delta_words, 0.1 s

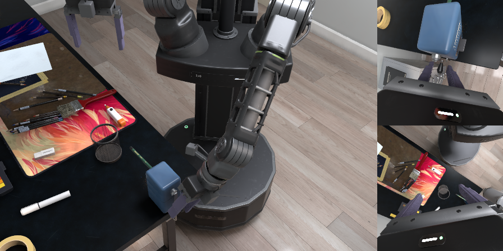R -241 562 849, 0 100 0, 99 0 -11, 110. L -21 858 512, -48 88 -5, 71 42 57, 40. Camera 1644, 0 72 69, 100 0 0

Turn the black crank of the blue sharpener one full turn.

R right 0 L near 1 tipaway 0 close 40
